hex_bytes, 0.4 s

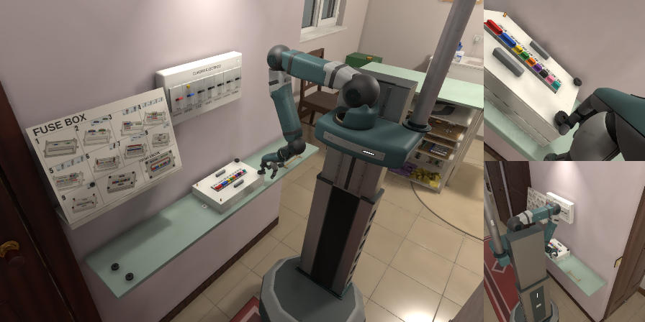R 144 856 1171, -4 100 3, -73 -5 68, 19, tips 15 21 124, 15 67 124, 6 43 74. Base. Camera 936, 1 56 83, 100 -3 0

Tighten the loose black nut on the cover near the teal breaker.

8A982480180380E77ECCF80080080080881780A800800800800800800
